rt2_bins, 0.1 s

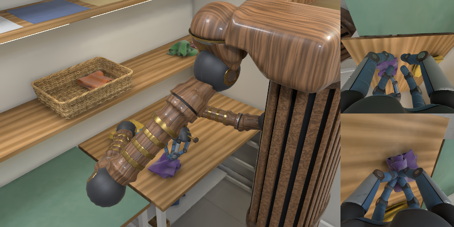R 519 -14 61, 0 39 -92, 71 65 28, 6, tips 0 -11 178, 17 1 177, 2 14 180, -14 1 179. L 542 224 158, 26 -25 -93, 68 73 -1, 34, tips 0 27 179, 26 0 179, 0 -27 179, -27 0 179. Base. Camera -402 918 1196, 59 -59 -55, -72 -69 -3

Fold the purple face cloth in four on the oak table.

0 128 124 131 131 128 128 254 128 128 128 128 128 128 128 128 128 128 128 128 128 128 128 128 128 128 211 128 128 128 128 128 128 128 128 128 128 128 128 128 128 128
